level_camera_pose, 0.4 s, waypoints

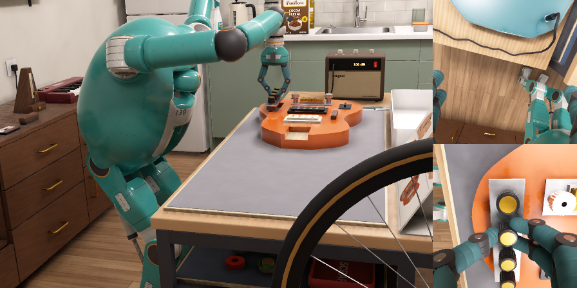R 174 366 1770, -1 100 1, 97 1 -24, 10, tips 0 -14 145, 12 13 146, -12 14 146. L 204 280 2151, 0 100 0, -8 0 -100, 126, tips 0 75 145, 12 -74 147, -12 -74 147. Base. Camera 1324, -1 29 96, 100 4 0
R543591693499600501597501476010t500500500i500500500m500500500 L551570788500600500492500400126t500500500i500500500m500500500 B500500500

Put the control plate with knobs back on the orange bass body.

R545592692499600501597501476000t500514493i500489496m500486494
